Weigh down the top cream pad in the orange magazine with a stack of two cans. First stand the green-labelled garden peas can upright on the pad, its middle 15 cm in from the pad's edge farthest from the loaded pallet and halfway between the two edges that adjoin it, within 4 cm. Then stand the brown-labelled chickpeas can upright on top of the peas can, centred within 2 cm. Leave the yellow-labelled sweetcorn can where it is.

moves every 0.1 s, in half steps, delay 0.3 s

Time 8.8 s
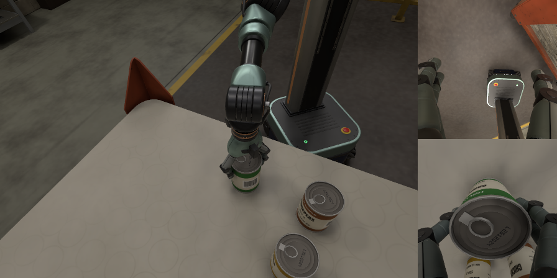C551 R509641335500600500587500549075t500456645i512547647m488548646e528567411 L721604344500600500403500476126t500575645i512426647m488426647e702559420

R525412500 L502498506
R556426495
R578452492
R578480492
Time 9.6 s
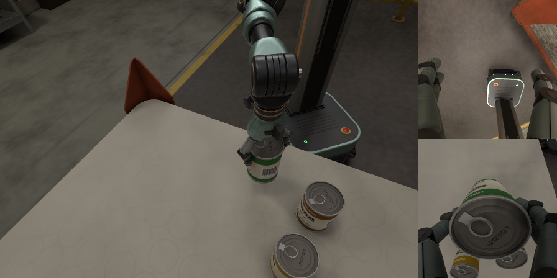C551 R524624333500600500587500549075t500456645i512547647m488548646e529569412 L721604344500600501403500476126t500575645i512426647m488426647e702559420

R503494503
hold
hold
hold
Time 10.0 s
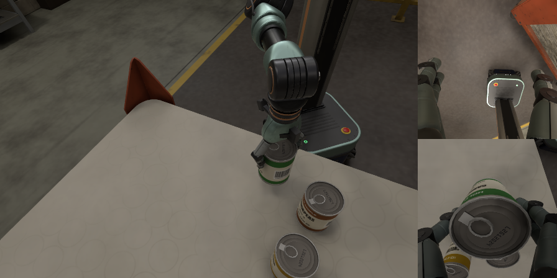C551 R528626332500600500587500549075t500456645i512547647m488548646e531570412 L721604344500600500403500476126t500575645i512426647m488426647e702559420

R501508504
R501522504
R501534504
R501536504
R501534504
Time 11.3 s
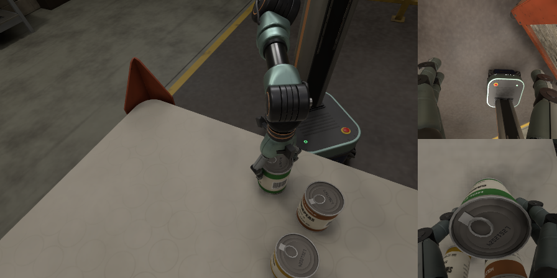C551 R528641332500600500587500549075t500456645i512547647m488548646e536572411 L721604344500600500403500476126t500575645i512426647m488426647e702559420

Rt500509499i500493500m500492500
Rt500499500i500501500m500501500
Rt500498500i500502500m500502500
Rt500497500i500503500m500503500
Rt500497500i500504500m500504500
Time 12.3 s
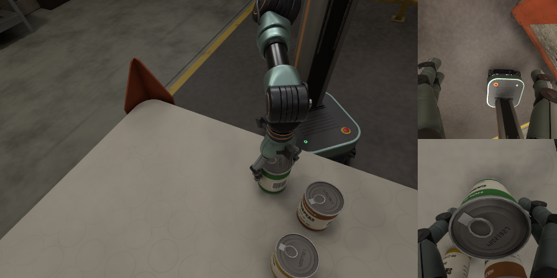C551 R528641332500600500587500549096t500444645i512556647m488558647e536572411 L721604344500600500403500476126t500575645i512426647m488426647e702559420

hold
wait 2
R501478504t500492500i500508500m500508500
R501454504
R501422502497498499500
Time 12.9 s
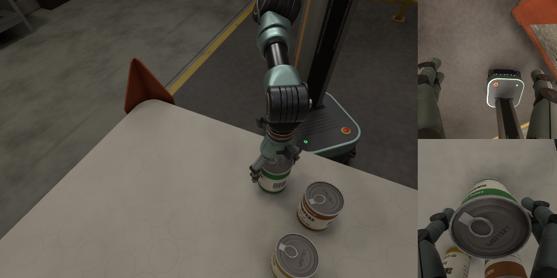C551 R528641332500600500587500549098t500442645i512557647m488557647e536572411 L721604344500600500403500476126t500575645i512426647m488426647e702559420

R506402498494494496500
R520400478486488490500
R540418456482482485500i500501500
R561454432479480482500
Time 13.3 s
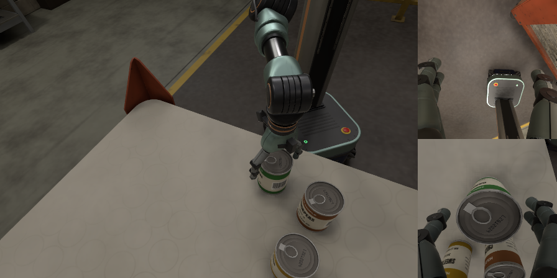C551 R528630332500600499587500550113t500434645i512564647m488565647e531570413 L721604344500600500403500476126t500575645i512426647m488426647e702559420

R571488418477478483500
R571506420477480483500
R565506426478482486500
R549504447483486489500
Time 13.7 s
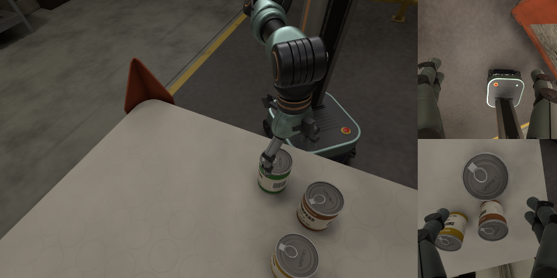C551 R539617319513598485579499562114t500434645i512565647m488565647e534568407 L721604344500600500403500476126t500575645i512426647m488426647e702559420

R532500465489492493500
R514498486
R506498498497498499500
hold
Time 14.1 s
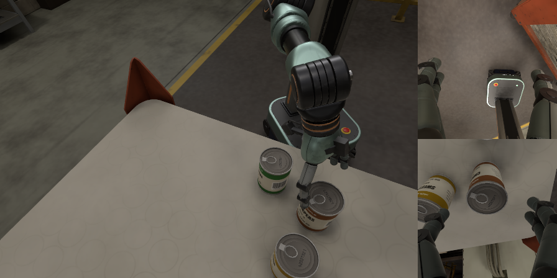C551 R549618307523595477572499569114t500434645i512565647m488565647e542566401 L721604344500600500403500476126t500575645i512426647m488426647e702559420

hold
hold
hold
R501510502t500506500i500495500m500495500
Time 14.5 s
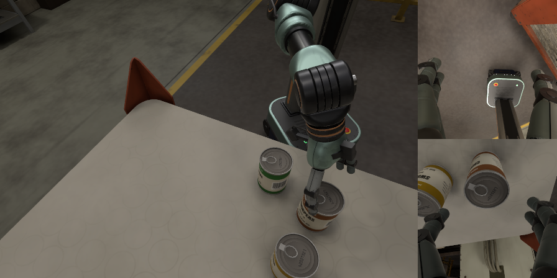C551 R550619306524594476571500570114t500434645i512565647m488565647e543566400 L721604344500600500403500476126t500575645i512426647m488426647e702559420

R501526502
R503552501m500495500
R503570501i500496500m500495500
R501576502t500501500i500495500m500495500
R501568502t500502500m500495500
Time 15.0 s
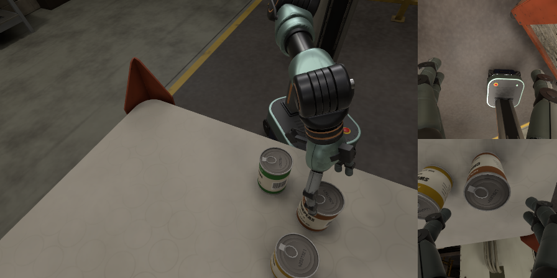C551 R550622306524594476571500570105t500439645i512561647m488561647e544566400 L721604344500600500403500476126t500575645i512426647m488426647e702559420

R501548502t500503500i500495500m500495500
R501530504t500504500i500495500m500495500
R501512504i500495500m500495500
Rt500504500i500495500m500495500
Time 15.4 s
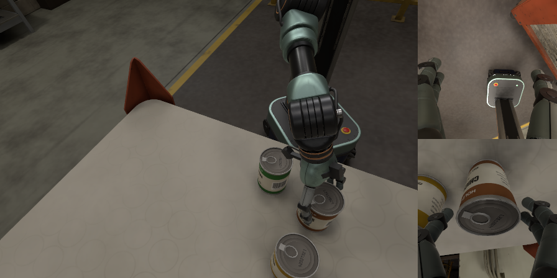C551 R550639306524594476571499570097t500441645i512556647m488555646e548564397 L721604344500600500403500476126t500575645i512426647m488426647e702559420

Ri500495500m500495500
Rt500504500i500495500m500495500
Rt500504500i500495500m500495500
Rt500504500i500495500m500495500
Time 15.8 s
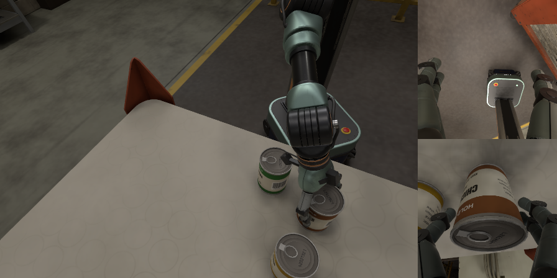C551 R551641306524594476571500570087t500445645i512550647m488549646e549564396 L721604344500600500403500476126t500575645i512426647m488426647e702559420

Rt500504500i500501500m500500501
Rt500504500i500501500m500501500
Rt500504500m500501500
Rt500504500
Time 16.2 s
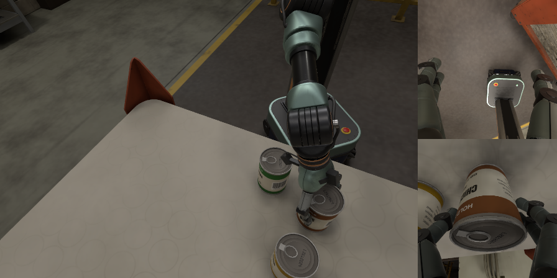C551 R551641306524594476571500570081t500449645i512547647m488547646e549564396 L721604344500600500403500476126t500575645i512426647m488426647e702559420

Rt500511500i500490500m500490500
Rt500523498i500480499m500480499
Rt500534493i500471496m500472496
hold
Rt500535493i500472496m500472496
hold
R500496506
hold
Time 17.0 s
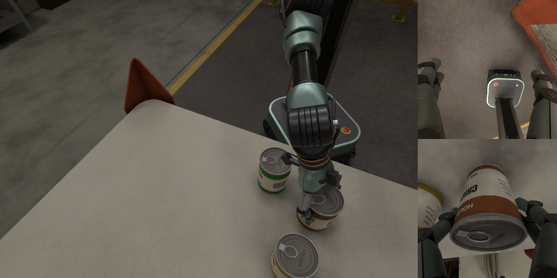C551 R551641306524594476571500570075t500454645i512546647m488545647e549564396 L721604344500600500403500476126t500575645i512426647m488426647e702559420

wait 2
R500478506
R500458506
R500426500
R501400502
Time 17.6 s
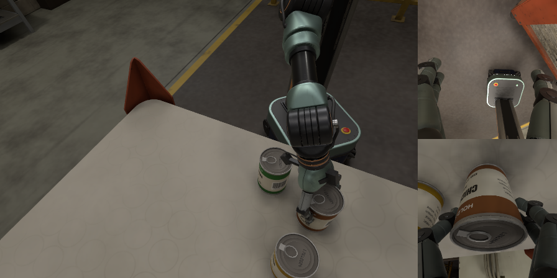C551 R550640306524594477571499570075t500454645i512546647m488545647e548565397 L721604344500600500403500476126t500575645i512426647m488426647e702559420

R503382501
R501380504
R495386510
R485392522i500471496m500476496
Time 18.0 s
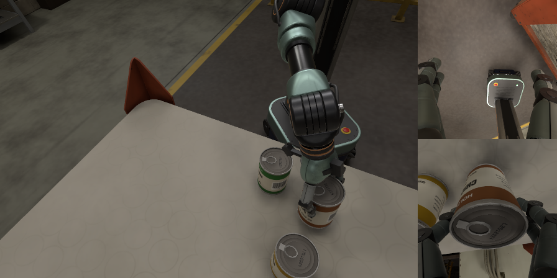C551 R550626306524594476571500570074t500454645i512546647m488544647e543566400 L721604344500600500403500476126t500575645i512426647m488426647e702559420

R465418546
R447446567
R434474583
R431486588
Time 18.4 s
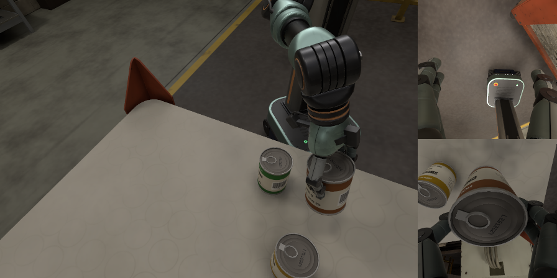C551 R548605309524594476571500570073t500454645i512547647m488543647e535564403 L721604344500600501403500476126t500575645i512426647m488426647e702559420

R438498581
R449502567
R464508549
R481510530
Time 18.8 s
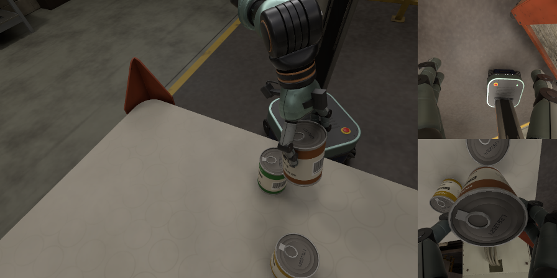C551 R534601326524594475571500570073t500454645i512547647m488543647e514560419 L721604344500600500403500476126t500575645i512426647m488426647e702559420

hold
R498498507
hold
hold
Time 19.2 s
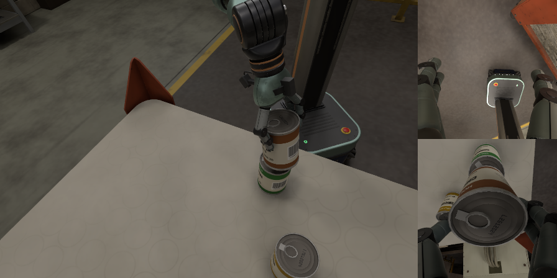C551 R528604333524594476571500570073t500454645i512547647m488543647e506554426 L721604344500600500403500476126t500575645i512426647m488426647e702559420

R503494501506500504500
R506498498512500511500
R511498494515500514500
R511498494515500514500
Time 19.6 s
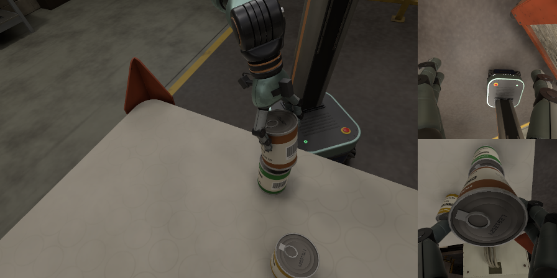C551 R528604333524594476571500570073t500454645i512547647m488543647e507555426 L721604344500600500403500476126t500575645i512426647m488426647e702559420

R509498497515500514500
R508498499515500512500
R504500501509502507500
R503506501
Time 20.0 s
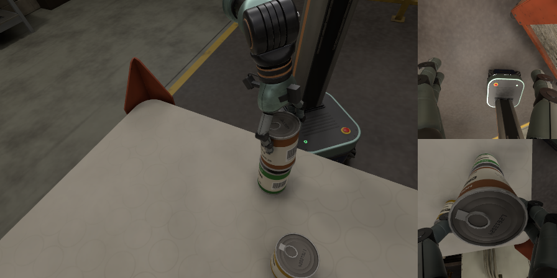C551 R529605331516598486571498570073t500454645i512547647m488543647e517562417 L721604344500600500403500476126t500575645i512426647m488426647e702559420

R501508504501500502500
R501506504
R501502504
R501500504
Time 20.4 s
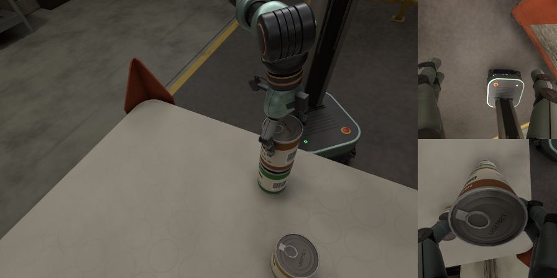C551 R530607331511599492572497569073t500454645i512547647m488543647e522564414 L721604344500600500403500476126t500575645i512426647m488426647e702559420

hold
hold
R501498504t500526496i500478498m500482498
Rt500509500i500492500m500494500
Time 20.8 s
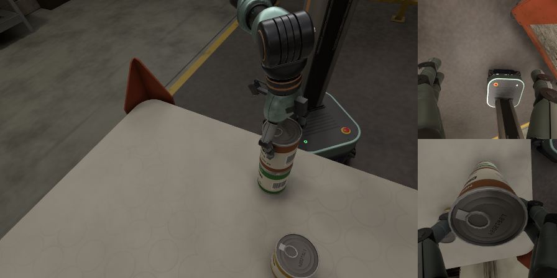C551 R530609331511599492572498570073t500454645i512547647m488543647e522564415 L721604344500600500403500476126t500575645i512426647m488426647e702559420

Rt500499500i500501500m500501500
Rt500498500i500502500m500502500
Rt500497500i500503500m500503500
Rt500497500i500504500m500504500
Rt500489500i500510500m500512500
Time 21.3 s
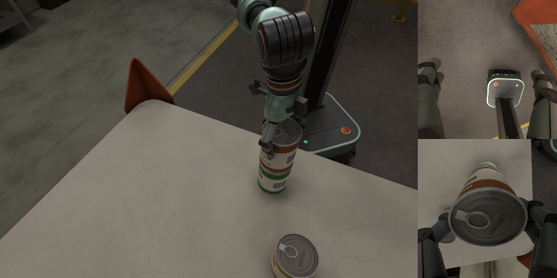C551 R530609331511599492572498570078t500452645i512549647m488545647e522564414 L721604344500600500403500476126t500575645i512426647m488426647e702559420

Rt500491500i500507500
Rt500494500i500504500m500508500
hold
hold
hold
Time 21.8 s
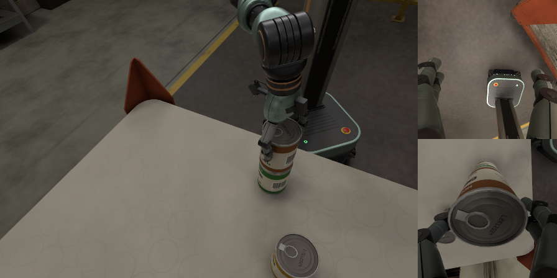C551 R530609331511599492572498570097t500443646i512556647m488556647e522564414 L721604344500600500403500476126t500575645i512426647m488426647e702559420

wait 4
R503496501
hold
hold
R501498504
hold
